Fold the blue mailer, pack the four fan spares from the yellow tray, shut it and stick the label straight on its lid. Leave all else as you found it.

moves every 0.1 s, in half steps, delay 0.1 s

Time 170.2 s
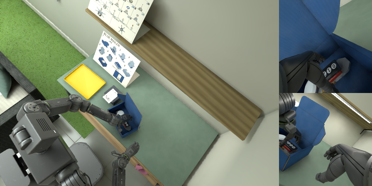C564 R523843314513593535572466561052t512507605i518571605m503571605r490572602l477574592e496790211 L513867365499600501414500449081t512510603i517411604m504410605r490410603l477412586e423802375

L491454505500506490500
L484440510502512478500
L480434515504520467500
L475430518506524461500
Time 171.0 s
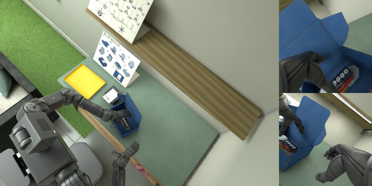C564 R523843316513593535571467562052t512507605i518571605m503571605r490572602l477574592e497791213 L510849368526597503411525462081t512510603i517411604m504410605r490410603l477412586e408801387

R483508627475478502500 L490372484512510451500e455500517
R479508644470474501500 L493362481514508449500e463502511
R477508650470474501500 L493360481515506450500e472504505
R477508650470474501500 L494364479514504452500e479504503
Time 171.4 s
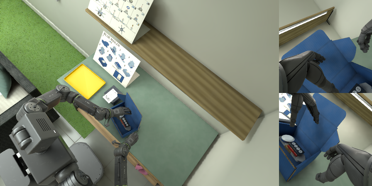C564 R521845333509597524565476572052t512507605i518571605m503571605r490572602l477574592e502798230 L509830366550586507418549471081t512510603i517411604m504410605r490410603l477412586e400801391

R482524622475478502500 L494380482513504456500e487504500
R486546582483484502500 L496402483509502464500
R494566539 L496432489506502474500
R498578512496496499500
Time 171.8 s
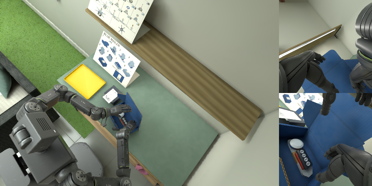C564 R519848353506599510556488582052t512507605i518571605m503571605r490572602l477574592e505802253 L509810364569572511432569477081t512510603i517411604m504410605r490410603l477412586e397801392

R506572492498498499500
R510558482
R517538473500496500500
R522520467 L498498499
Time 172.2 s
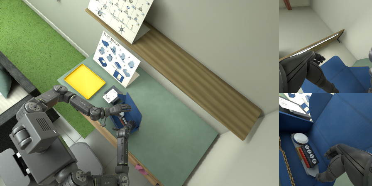C564 R519860354505599509554490584052t512507605i518571605m503571605r490572602l477574592e502805256 L509806363573567512436574478081t512510603i517411604m504410605r490410603l477412586e397802391

R529508462500494500500
R529502459500494500500
R530500457500494500500
R528500461502494501500
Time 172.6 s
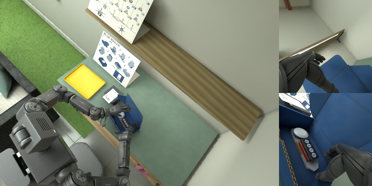C564 R523862349505599509552490585051t513508605i518571605m503571605r490572602l477574592e504803252 L509806363573567512436574478081t512510603i517411604m504410605r490410603l477412586e397802391

R524500468
R515500479500496500500t499499499
hold
Rl499500500
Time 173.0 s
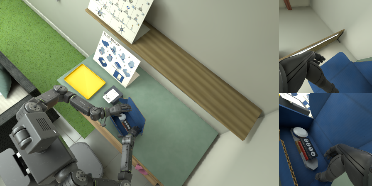C564 R527863344505599509549490586051t513508605i518571605m503571605r490572602l477574592e505801247 L509806363573567512436574478081t512510603i517411604m504410605r490410603l477412586e397802391

hold
Rt498498500
hold
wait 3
R495480503
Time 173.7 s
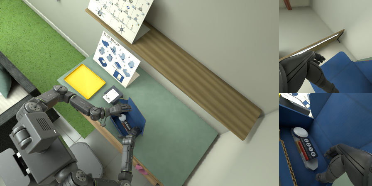C564 R528863343505599509549490587052t512507604i518571605m503571605r490572602l477574592e506800247 L509806363573567512436574478081t512510603i517411604m504410605r490410603l477412586e397802391

R491460505501502498500e511488499
R486430498507508495500
R478414482513518490500t501500500
R471422447520526485500t501501500
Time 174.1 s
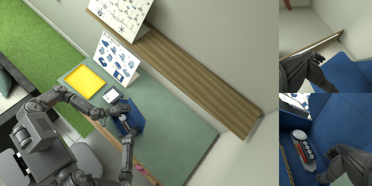C564 R527858344506599510550489586053t512506604i518571605m503571605r490572602l477574592e507799246 L509806363573567512436574478081t512510603i517411604m504410605r490410603l477412586e397802391

R466442415525530482500
R462474396525532482500
R462502398525530482500
R467530436
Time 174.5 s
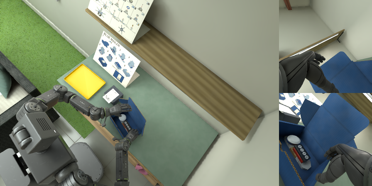C564 R523848334516597519560475576052t512507604i518571605m503571605r490572602l477574592e502800232 L509806363573567512436574478081t512510603i517411604m504410605r490410603l477412586e397802391

R474546478509512492500 L500500503
R483550504e475526511 L513500513503496500500
R491542508e484520516 L531500526506490499500
R496536505 L558498543511480499500
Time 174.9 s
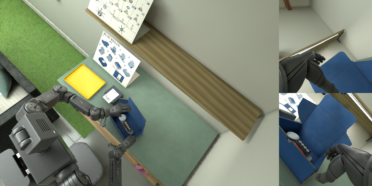C564 R519853327523594525565466568052t512507604i518571605m503571605r490572602l477574592e494804226 L509806363573567512436574478081t512510603i517411604m504410605r490410603l477412586e397802391

R497530500 L577498554514474499500e570496475
L582506558514474499500e574496470
R498518499 L576516555511476499500e567498470
Rm501498502 L558532543508484499500e547504471
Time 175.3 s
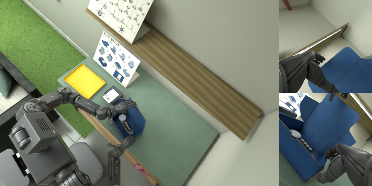C564 R518857327524594526565465567053t512507604i518571605m503574603r490572602l477574592e492806227 L520806371572565525439576475081t512510603i517411604m504410605r490410603l477412586e406801388

Rm501497503 L535542527e525510476
Rm501497503 L506540505
Rm500496504 L483532489
L467522478
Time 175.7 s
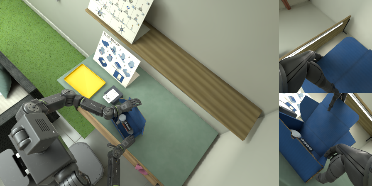C564 R518857328525593526565464567053t512507604i518571605m504573603r490572602l477574592e492806227 L527811377570564532441577474081t512510603i517411604m504410605r490410603l477412586e412802384

L458522473501500498500
Rm500496503 L464530475502500494500
Rm500495503 L473542483504500493500
L482554487505500488500i501506502e475526480
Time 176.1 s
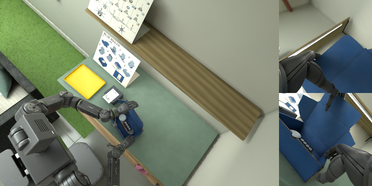C564 R518857327526593526565463567053t512507604i518571605m503574605r490572602l477574592e492806227 L521813372571563532443578475081t512510603i517407603m504410605r490410603l477411585e407805383

Rm500494502 L485566490506500487500
Rm501493501 L489578494506500484500i500509504l500504502
Rm501492501 L493576496506500484500i500508503l499504503
Rm501492501 L488560498503500490500l499503502
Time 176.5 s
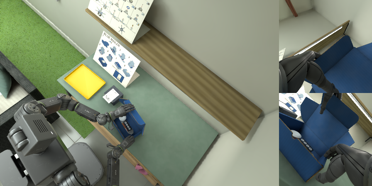C564 R518856327526593527564463567053t512507604i518571605m503574606r490572602l477574592e492806227 L517820370575556535449583477081t512510603i518410603m504410605r490410603l477411585e403810379

L482548503500500500500i500505502l500501501
L479538506493500515500l501500500
Rm500493501 L480536512486500530500l500499500
L487536513482500537500i498506502
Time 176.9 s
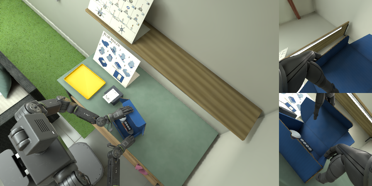C564 R518856327526593527564463567053t512507604i518571605m504573606r490572602l477574592e492806227 L515827369577553535451585479081t512510603i520409604m504408605r490410602l477413586e401812377

Rm500492501 L496538515481500542500i497507502m499504501r499501500
L506536515482500537500i496507502r499502500
L510532516484500531500i497506502m498508502r499503500
Lm498510502
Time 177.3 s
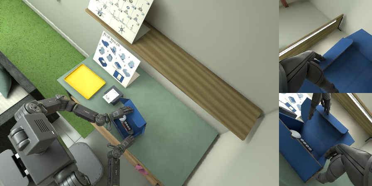C564 R518856327526593527564463567053t512507604i518571605m503573605r490572602l477574592e492806227 L513832370565570530436572472081t512510603i518414605m504404604r490409602l477414587e400811379

Rm500492500 L508514506i500499500m499510502r500499500
L505508504i501496499m499510502r500499500
Rm500492501 Li501495499
Li501496499m500507502
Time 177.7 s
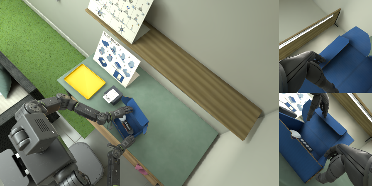C564 R518857328526593526564463567052t512507604i518571605m503572605r490572602l477574592e492806227 L514835371560575527431566469081t512510603i516415606m503410605r489410602l477414587e402810380

Li501497499m500506501
R502500501500500500500m501491501 Lm500505501
hold
R502502501m501491501 Lm500502500
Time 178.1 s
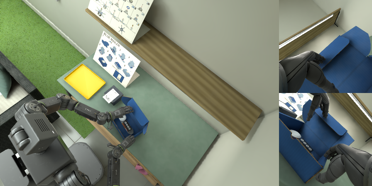C564 R518856328526593526564463567052t512507604i518571605m503572605r490572602l477574592e492806227 L514835371560576527431565469081t512510603i518411604m503413606r489410602l477414587e402810380

hold
Rm501495500 Lm501501500
Rm500496500
Rm500496500 Lm501500501
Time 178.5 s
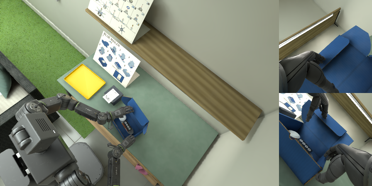C564 R519856328527593527564462567051t512507604i518571605m504569606r490572602l477574592e491806227 L514835372559576527431565469081t512510603i518411604m503413605r489410602l477414587e402810380

R500500500500500500500m500497500
Lm501499500
Rm501498500
hold
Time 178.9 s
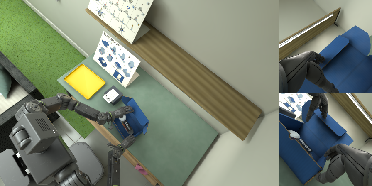C564 R519856328527592527564462567050t512507604i518571605m503568606r490572602l477574592e491806227 L514835372559576527431565469081t512510603i518411604m503412606r489410602l477414587e402810380

Rm500500499
R498498499500500500500m500501499 Lm501500500
hold
Rm500502500
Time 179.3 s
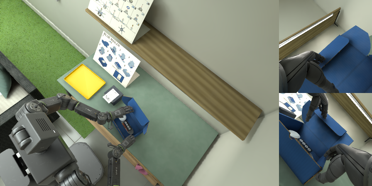C564 R519856328527593527564462567050t512507604i518571605m504569605r490572602l477574592e491806227 L514835372559576527431565469081t512510603i518411604m503411605r489410602l477414587e402810380

Rm499502500 Lm500501501
Rm499502500 Lm500501501
Rt500498500i500502500m500504500r500502500l501500500 L497498497t500497501i500503501m500505501r500504500l500503502
Rm500503500 L483492489t500492501i500508501m500511500r500510500l500507504
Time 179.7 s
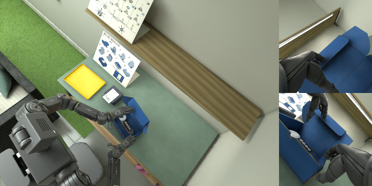C564 R519856328527592527564462567051t512507604i518571605m503571605r490572602l477574592e491806227 L514835372559576527431565469081t512510603i518411604m504409605r489410602l477414587e402810380

L470482480t500489501i500513501m500513500r500513500l500510504
L462466474t500488500i500512500m500512500r500511500l500508503
R497500500 L462448474t500497500i500499500m500501500r500504500l500501501
L468430479t500490500i500503500m500503500r500503500l500501501e491486521
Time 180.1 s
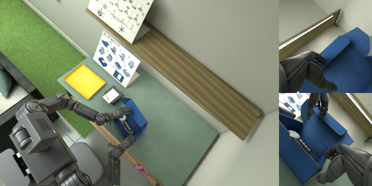C564 R519856328527592527564462567055t512505604i518573605m503573605r490574602l478574592e491806227 L511833369559576527430565469064t513499605i518424606m504421605r489423602l477423591e399810381

L473420488497500503500t501481499i500510500m500506500
L471424510492500506500t501477498i500514500m500509500
R498496499499500502500 L461438538483498512500t501482497i500512499m500509499
R497488497496500507500 L445464569472498518500t499513500i500494499m500499500
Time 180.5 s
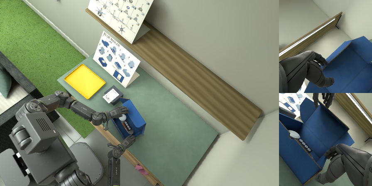C564 R519856328527592527564462567055t512505604i518573605m503573605r490574602l478574592e491806227 L507822367558577526430564468040t513482604i518432606m504427605r489426602l477424591e397808384

R503474490495502512500 L433482590462496523500i500491500e437442573
R529452475498506522500 L426498605459496528500e427430575
R562430460501508530500 L428506612456496528500t500507500m500499500e426424571
R591418453505508538500 L445520623456498525500e435424560
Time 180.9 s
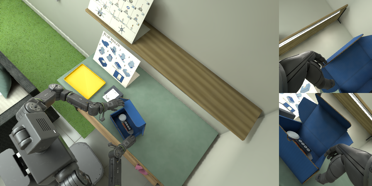C564 R520853327522594525567467567055t512505604i518573605m503573605r490574602l478574592e494803225 L497818379549587512424549457053t512492604i518427605m504426605r489426602l477424591e389800395

R607414462508504543500 L464534628458502520500
R617418491513496544500 L483550621470510517500
R624426522517488545500 L494564604484520516500
R628430546521482543500 L500570572503530515500
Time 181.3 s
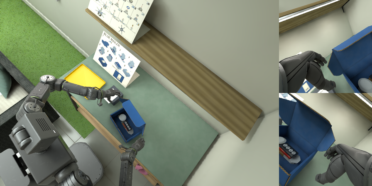C564 R535841321502596528574480564055t512505604i518573605m503574605r490574602l478574592e505788220 L490823398537593492418528450056t512495604i518426606m504426605r489426602l477424591e380789403

R623434558522478542500 L503574547517536514500
R594442562523472535500 L504574527524540515500
R557452563522466526500 L504574517527542515500
R516466565523458519500 L505574509527542515500
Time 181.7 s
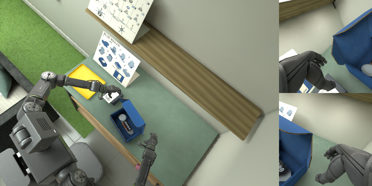C564 R553831329476590535570491571055t512505604i518573605m503574605r490574602l478574592e515779230 L490835407527596490409522466056t512495604i518426606m504426605r489426602l477424591e383784406

R490476565523454514500 L510572500525538513500
R478484565521454512500 L519562477518528510500
R473486558518456510500 L530548452
R466490547515466507500 L528534438506508502500
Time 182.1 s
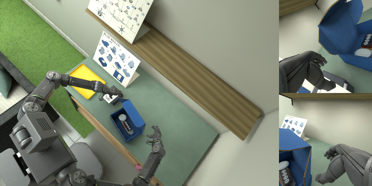C564 R555827339459583538553488584055t512505604i518573605m503574605r490574602l478574592e517783244 L492847408519598498402518489056t512495604i518426606m504426605r489426602l477424592e390783406

R460492532510476503500 L522522435
R457496521506488502500 L513514441e517524483
R454496514 L508508444
R456498515 L504506449
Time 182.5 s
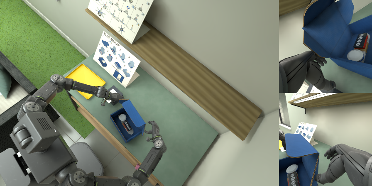C564 R549826346450579536539484591056t512505604i518573605m503574605r490574602l478574592e516786251 L496852399517598500402517493056t512495604i518426606m504426605r489426602l477424591e395788402

R462498515 L503506453
R471498513t502500501 L501504467
Rt502501501
Rt503502501
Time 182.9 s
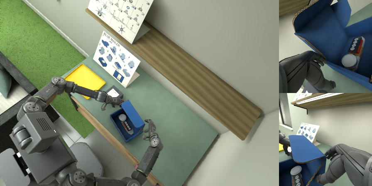C564 R543825348450579536539484591057t511503604i518573605m503574605r490574602l478574592e516787250 L497853392517598500402517493056t512495604i517427606m504426605r489426602l477424591e395791400

hold
Rt503503500
Rt503503500
Rt503503500 L498500499
